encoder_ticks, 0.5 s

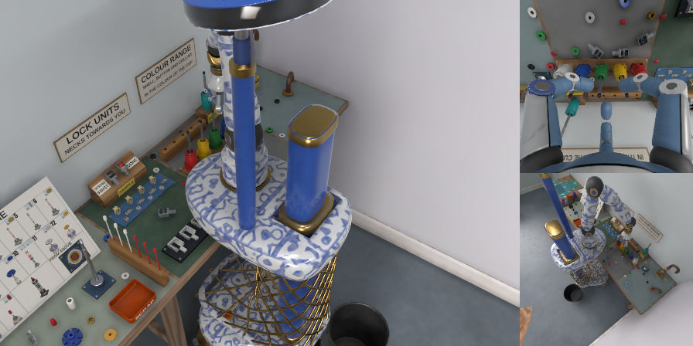R joints 26 7 -14 132 3 41 -101, 306 -196 242, 0 1 -100, 50 87 0, 40, tips 0 -28 133, 24 14 132, -24 14 133. Torso joints 584. Base. Camera -625 876 1376, 40 -56 -72, -81 -58 0
2342,2127,1894,3554,2080,2515,894,40,0,-28,133,24,14,132,-24,14,133,584,0,0,2048

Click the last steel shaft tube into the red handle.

done
